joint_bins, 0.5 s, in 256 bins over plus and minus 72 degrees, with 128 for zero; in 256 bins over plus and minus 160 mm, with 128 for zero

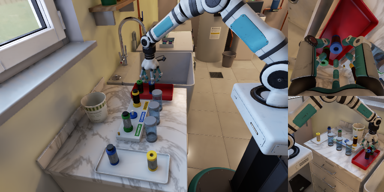R joints 36 43 84 0 54 -101, 562 -359 110, 0 0 -100, 41 91 0, 62, tips 0 -40 146, 37 -12 146, 23 31 147, -22 31 146, -36 -12 146. Torso joints 846. Base. Camera 479 557 650, 12 -80 -59, -99 -9 -8

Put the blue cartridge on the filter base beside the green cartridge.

116 114 136 128 134 149 108 128 128 128 128 128 128 128 129 128 128 128 128 127 128 128 128 128 128 128
